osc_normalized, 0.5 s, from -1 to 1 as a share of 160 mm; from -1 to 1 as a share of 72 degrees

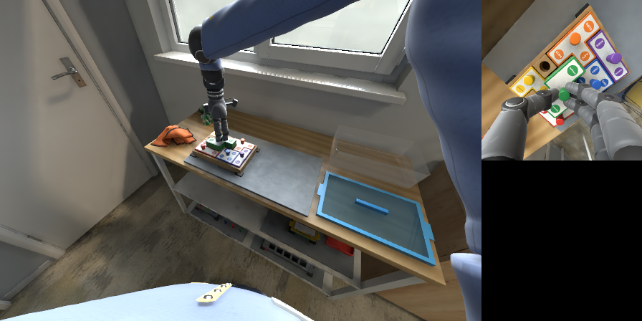R 681 254 105, -2 -1 -100, -85 -52 3, 8, tips 0 -15 176, 15 15 178, -15 14 178. Camera 135 19 544, 68 17 -71, 25 -97 0

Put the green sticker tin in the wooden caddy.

[-0.002, 0.001, -0.069, 0.000, 0.000, 0.000, 1.00, 0.000, 0.000, 0.000, 0.000, 0.000, 0.000, 0.000, 0.000, 0.000]
